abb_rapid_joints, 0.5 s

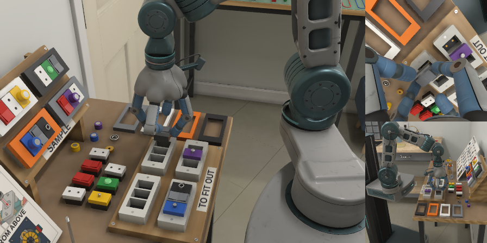R joints 56 -83 3 120 0 57 -80, 431 5 937, 0 0 -100, -30 95 0, 48, tips 0 -33 129, 27 0 159, 0 34 127, -28 0 159. Torso joints 554. Base. Camera 37 584 1453, 41 -70 -58, -86 -51 0
MoveAbsJ [55.9,-83.3,3.5,119.7,0.5,56.7,-80.3], vmax, fine, tool0;
g_MoveTo 47.6;
Set_thumb [0.0,-32.9,128.5];
Set_index [27.2,0.0,159.3];
Set_middle [0.0,33.7,127.5];
Set_ring [-27.9,0.0,159.2];
Set_torso [553.7];
Set_base [0.0,0.0,0.0];

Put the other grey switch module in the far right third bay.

MoveAbsJ [56.2,-83.0,4.8,121.0,-0.5,53.8,-79.6], vmax, fine, tool0;
g_MoveTo 47.7;
Set_thumb [0.0,-33.0,128.6];
Set_index [20.6,0.0,157.2];
Set_middle [0.0,33.1,127.7];
Set_ring [-21.3,0.0,157.1];
Set_base [-0.1,0.0,0.0];
